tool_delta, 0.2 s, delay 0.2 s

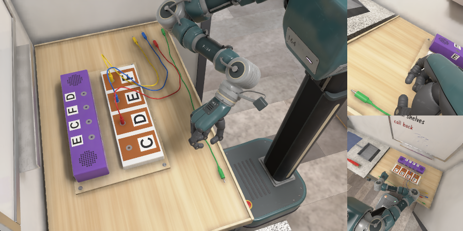R 87 758 430, 0 95 -31, -90 -14 -42, 11, tips 17 29 106, 17 65 108, 7 44 74, -10 40 66, -21 39 60. Base. Camera 824, 0 82 58, 100 1 0

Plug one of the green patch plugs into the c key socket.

R529465530507527521501t499500500i500501500m500500500r500500500l499500499 B500500500
